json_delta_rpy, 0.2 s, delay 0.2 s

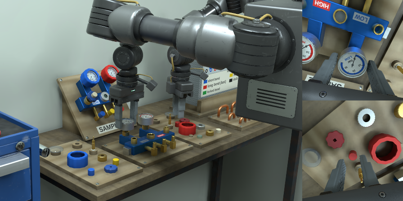R 505 -192 49, 0 0 -100, -86 51 0, 28. L 545 56 73, 0 0 -100, 8 100 0, 56. Base. Camera -340 1237 595, 53 -79 -29, -82 -57 4

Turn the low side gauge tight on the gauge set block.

{"left": {"position": {"x": 0.3, "y": -0.3, "z": 0.1}, "grip": 0.39}}
